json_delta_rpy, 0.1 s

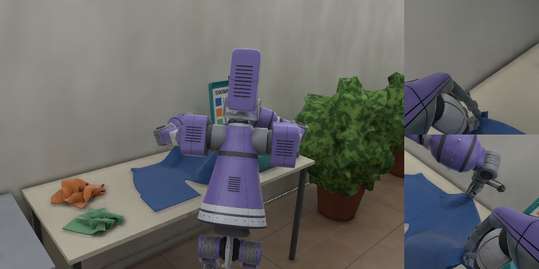R 446 95 235, 1 1 -100, 66 75 2, 0, tips 17 44 122, 22 59 125, 5 60 125, -12 55 122. L 645 387 119, 2 1 -100, -66 -75 -2, 0, tips 17 -45 122, 25 -58 126, 4 -54 124, -12 -50 122. Base. Camera -1381 -63 922, 93 15 -33, 16 -99 3

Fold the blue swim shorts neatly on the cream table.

{"right": {"position": {"x": -5.9, "y": 5.5, "z": 5.9}}, "left": {"position": {"x": -2.2, "y": 1.9, "z": 3.4}}}
